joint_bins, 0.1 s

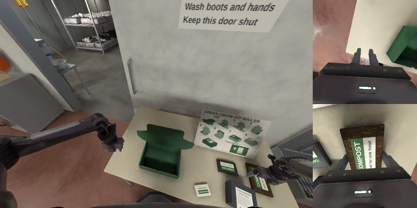R joints 46 72 -110 53 -28 21 104, 270 -649 16, 0 0 -100, -31 -95 0, 100. L joints 59 56 -87 103 -71 -21 133, 403 246 141, 0 0 -100, 0 -100 0, 24. Torso joints 906. Base. Head 0 45. Camera 136 -2 819, 71 0 -71, 0 -100 0

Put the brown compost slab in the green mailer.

132 133 129 134 124 126 126 217 128 128 128 128 128 128 128 56 128 128 128 128 128 128
